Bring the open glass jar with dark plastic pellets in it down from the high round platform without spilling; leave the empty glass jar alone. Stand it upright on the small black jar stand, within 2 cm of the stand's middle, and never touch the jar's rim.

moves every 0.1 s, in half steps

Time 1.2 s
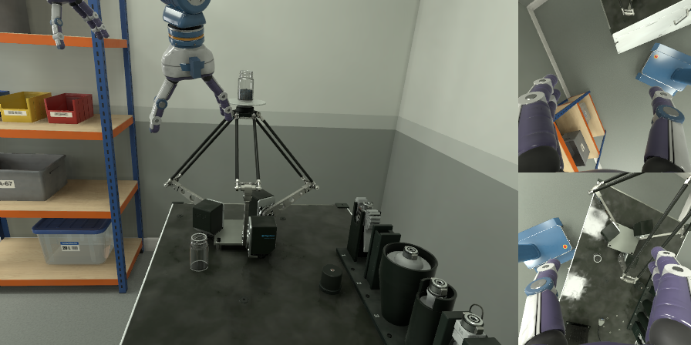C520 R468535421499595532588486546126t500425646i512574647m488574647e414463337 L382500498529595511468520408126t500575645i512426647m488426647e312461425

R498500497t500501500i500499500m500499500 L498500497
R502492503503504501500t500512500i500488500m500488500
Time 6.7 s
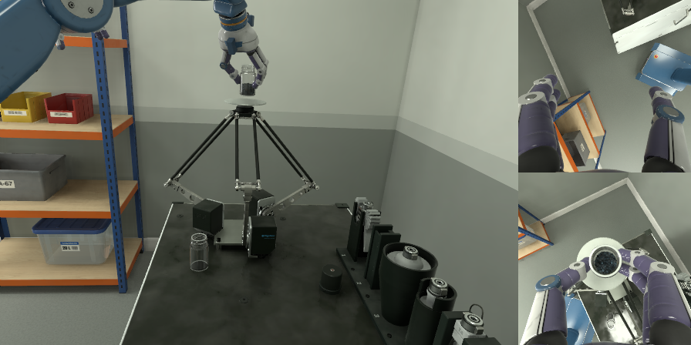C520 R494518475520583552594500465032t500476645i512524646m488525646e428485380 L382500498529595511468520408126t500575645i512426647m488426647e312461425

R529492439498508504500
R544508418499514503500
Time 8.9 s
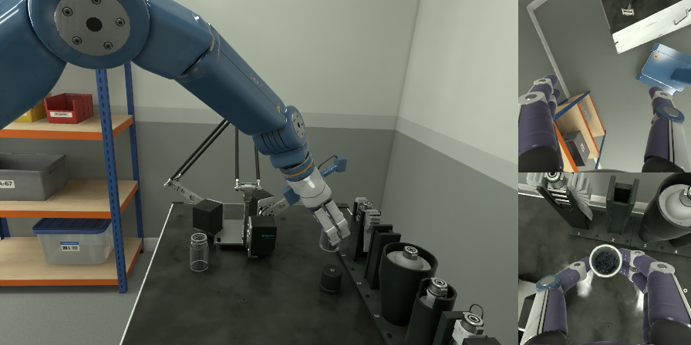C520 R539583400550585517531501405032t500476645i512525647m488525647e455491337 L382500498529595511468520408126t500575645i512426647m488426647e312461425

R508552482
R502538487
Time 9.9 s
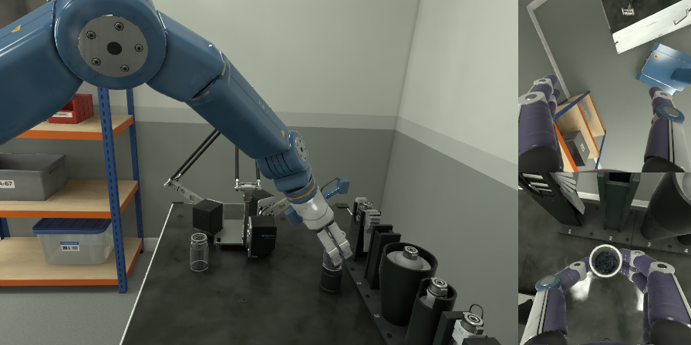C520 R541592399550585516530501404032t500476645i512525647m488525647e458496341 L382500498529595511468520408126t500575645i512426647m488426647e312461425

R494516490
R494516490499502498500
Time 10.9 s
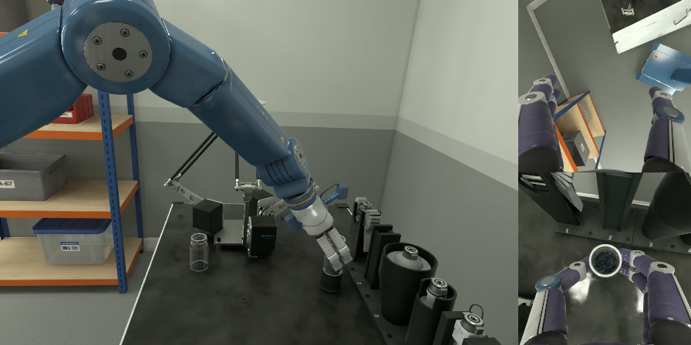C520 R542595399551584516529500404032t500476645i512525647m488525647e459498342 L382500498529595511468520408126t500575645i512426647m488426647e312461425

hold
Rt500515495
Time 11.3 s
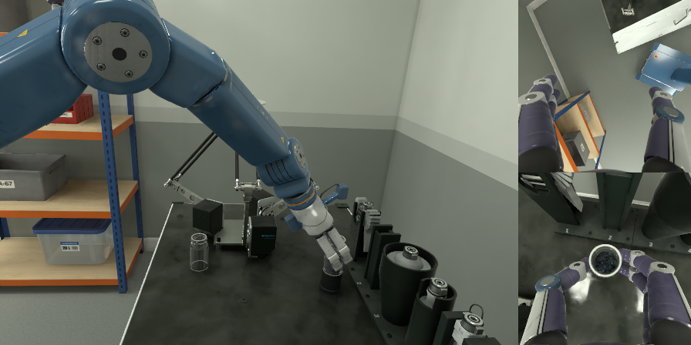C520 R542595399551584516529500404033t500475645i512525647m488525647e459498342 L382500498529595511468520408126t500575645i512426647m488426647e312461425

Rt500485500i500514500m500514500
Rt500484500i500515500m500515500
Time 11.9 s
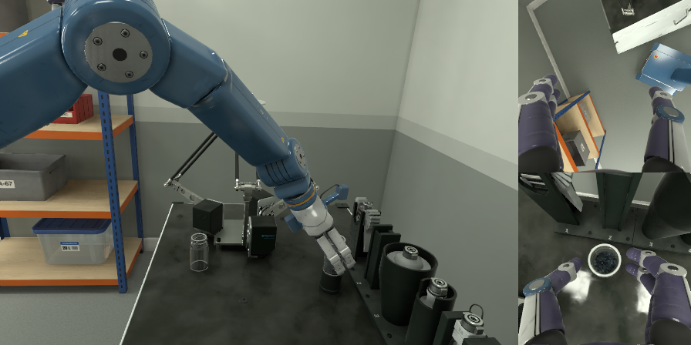C520 R542595399551584516529500404063t500459645i512539647m488539647e459498342 L382500498529595511468520408126t500575645i512426647m488426647e312461425

R487480489
R480460486
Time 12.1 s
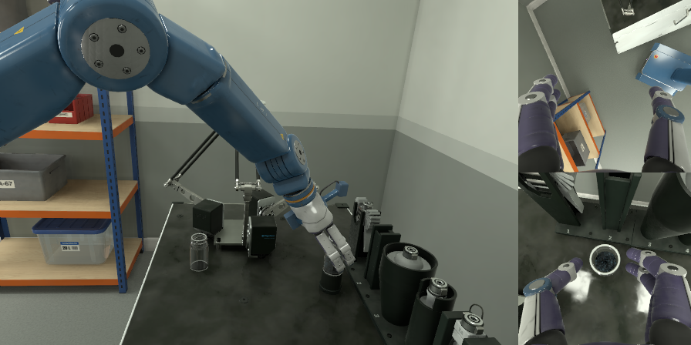C520 R541592399551584516529500404063t500459645i512539647m488539647e458497341 L382500498529595511468520408126t500575645i512426647m488426647e312461425

R474438483
R471420482
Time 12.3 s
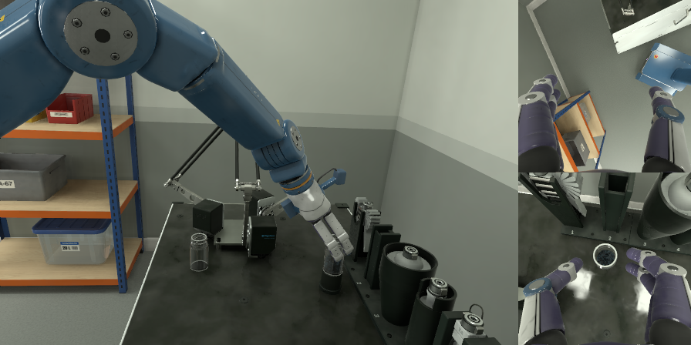C520 R539585398551584516529500404063t500459645i512539647m488539647e457493338 L382500498529595511468520408126t500575645i512426647m488426647e312461425

R468412482
R468410482
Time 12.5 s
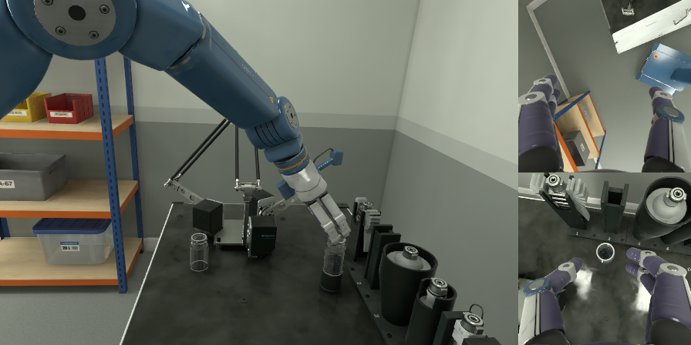C520 R536575397552584516529500404063t500459645i512539647m488539647e453489333 L382500498529595511468520408126t500575645i512426647m488426647e312461425

R474422483
R477440485
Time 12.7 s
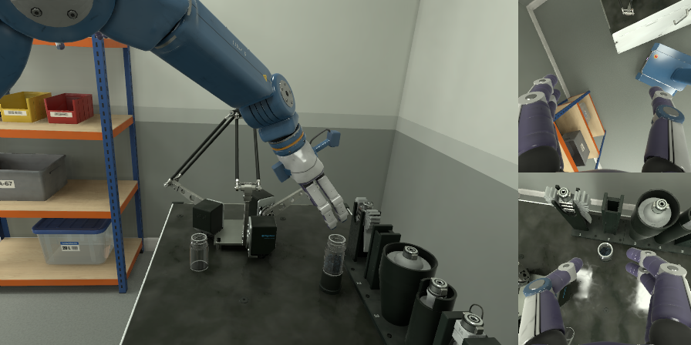C520 R534567397552584516529500404063t500459645i512539647m488539647e450485330 L382500498529595511468520408126t500575645i512426647m488426647e312461425

R483456487
R488470488
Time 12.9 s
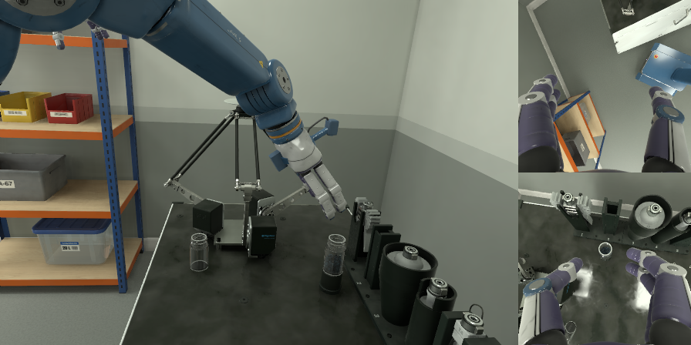C520 R533564396552584516529500404063t500459645i512539647m488539647e448483328 L382500498529595511468520408126t500575645i512426647m488426647e312461425

R491480489
R492488491
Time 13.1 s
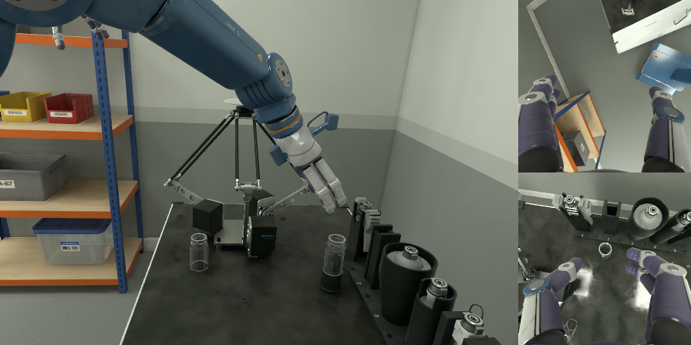C520 R532562396551584516529500404063t500459645i512539647m488539647e447482327 L382500498529595511468520408126t500575645i512426647m488426647e312461425

hold
hold
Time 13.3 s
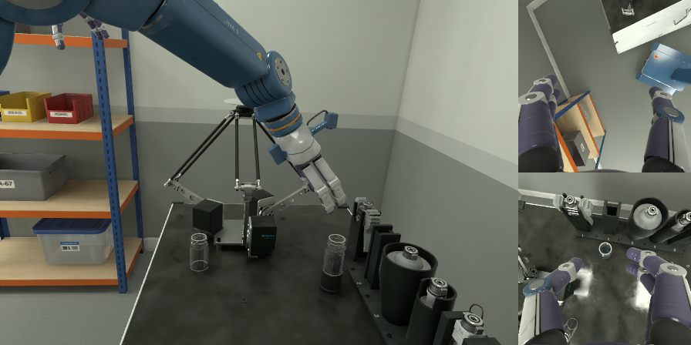C520 R532561396551584516529500404063t500459645i512539647m488539647e447482327 L382500498529595511468520408126t500575645i512426647m488426647e312461425

hold
hold
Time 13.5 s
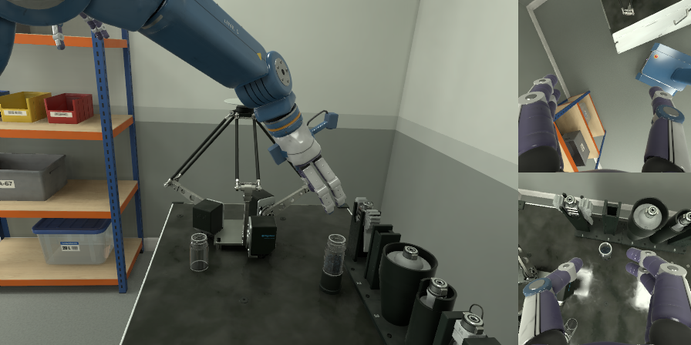C520 R532561396551584516529500404063t500459645i512539647m488539647e447482327 L382500498529595511468520408126t500575645i512426647m488426647e312461425

hold
hold
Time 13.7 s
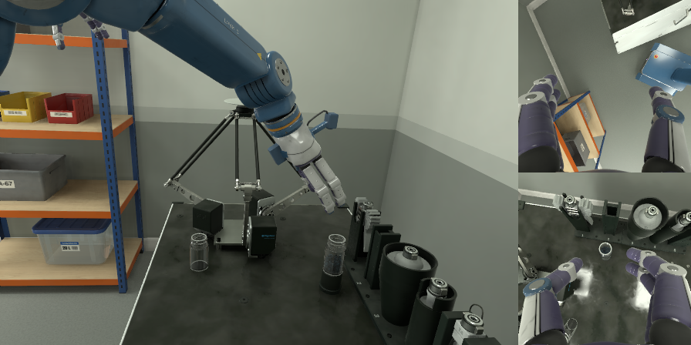C520 R532561396551584516529500404063t500459645i512539647m488539647e447482327 L382500498529595511468520408126t500575645i512426647m488426647e312461425

hold
hold
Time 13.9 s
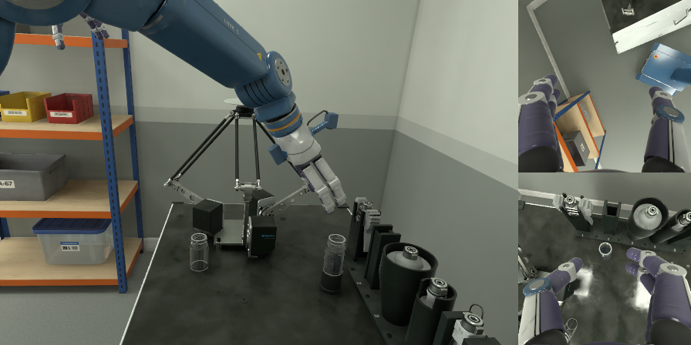C520 R532561396551584516529500404063t500459645i512539647m488539647e447482327 L382500498529595511468520408126t500575645i512426647m488426647e312461425

done
